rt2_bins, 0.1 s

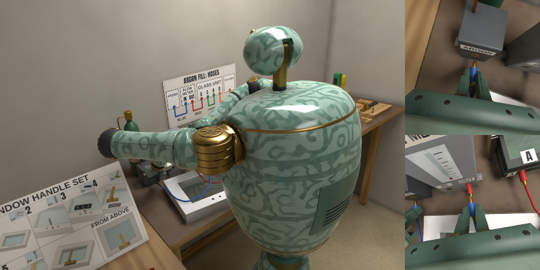R 517 31 104, 50 0 -87, 1 -100 0, 14. L 550 211 51, 51 0 -86, 1 -100 0, 14. Base. Camera -460 595 749, 76 -49 -43, -58 -81 -9

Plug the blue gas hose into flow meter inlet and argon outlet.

0 128 128 128 128 128 128 255 130 129 128 128 128 128 254 128 128 128
